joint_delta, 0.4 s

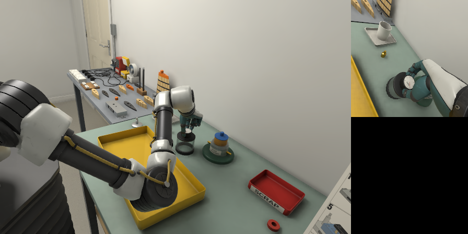R joints 18 48 109 35 -83 27, 499 -452 97, 1 0 -100, 97 -26 2, 37, tips 14 20 124, 24 71 125, 6 72 125, -10 43 56, -22 42 51. Torso joints 319. Base. Camera -242 -536 552, 87 16 -47, 22 -97 8

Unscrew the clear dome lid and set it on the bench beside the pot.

R505503501508490500511t501494500i500507500m500506500r500499502l500499501 B500500500
